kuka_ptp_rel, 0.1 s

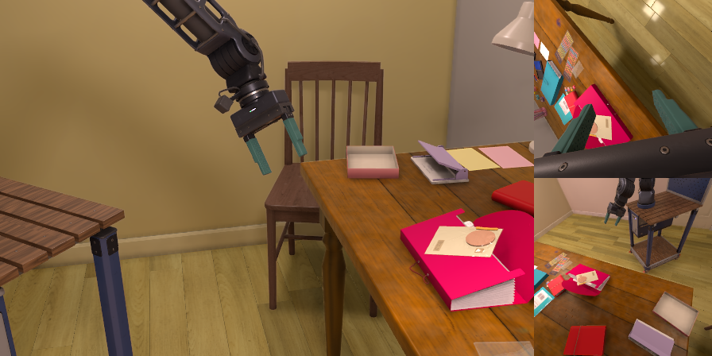R joints -44 24 4 114 -56 39 -3, 688 342 253, 54 -15 -83, -84 -12 -53, 78. Camera 1287 -644 689, -50 78 -38, 85 53 -4

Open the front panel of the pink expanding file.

PTP_REL {A1 0.79, A2 2.07, A3 0.74, A4 -3.18, A5 2.91, A6 -0.07, A7 0.55}
GRIP(73.0)
